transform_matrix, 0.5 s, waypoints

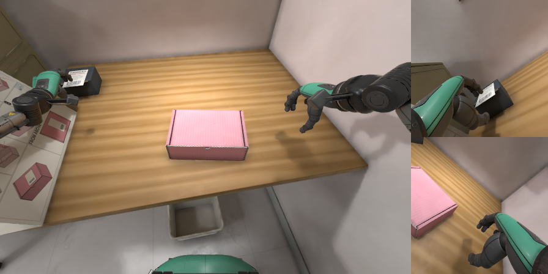R 480 -251 147, 10 2 -99, 98 19 10, 60, tips 15 9 124, 23 84 125, 6 84 125, -10 40 66, -21 39 59. L 693 506 91, 66 15 -74, -72 -17 -67, 46, tips 15 -16 124, 23 -77 126, 6 -77 126, -10 -40 66, -21 -39 59. Base. Head 0 44. Camera 132 0 496, 63 0 -78, 0 -100 0
right matrix: -0.190 0.977 0.102 0.480 0.982 0.189 0.019 -0.251 -0.001 0.103 -0.995 0.147; gripper: 0.060; thumb: 0.015 0.009 0.124; index: 0.023 0.084 0.125; middle: 0.006 0.084 0.125; ring: -0.010 0.040 0.066; little: -0.021 0.039 0.059
left matrix: 0.227 -0.720 0.656 0.693 -0.974 -0.166 0.154 0.506 -0.002 -0.673 -0.739 0.091; gripper: 0.046; thumb: 0.015 -0.016 0.124; index: 0.023 -0.077 0.126; middle: 0.006 -0.077 0.126; ring: -0.010 -0.040 0.066; little: -0.021 -0.039 0.059
base: 0.000 0.000 0.000
head: -0.002 0.776

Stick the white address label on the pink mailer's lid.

right matrix: -0.190 0.977 0.102 0.479 0.982 0.189 0.019 -0.251 -0.001 0.103 -0.995 0.147; ring: -0.010 0.040 0.065
left matrix: 0.222 -0.723 0.654 0.713 -0.975 -0.166 0.147 0.512 0.002 -0.670 -0.742 0.087; gripper: 0.031; thumb: 0.015 -0.024 0.125; index: 0.023 -0.072 0.126; middle: 0.006 -0.071 0.126; little: -0.022 -0.039 0.060
